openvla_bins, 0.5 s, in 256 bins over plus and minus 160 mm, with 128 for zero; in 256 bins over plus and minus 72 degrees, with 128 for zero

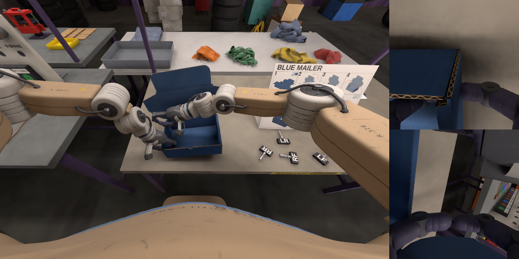R -161 -29 552, -84 23 49, -54 -32 -78, 1, tips 0 -11 128, 0 7 129. L -118 85 575, 29 48 83, -96 16 24, 4, tips 0 12 129, 0 -9 129. Base. Head 0 55. Camera 551, 0 -57 -82

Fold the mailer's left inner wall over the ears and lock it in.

127 128 128 128 128 128 0 128 131 127 128 124 126 128 127 127 129 131 126 0 128 128 128 128 128 128 128 128 128 128 128
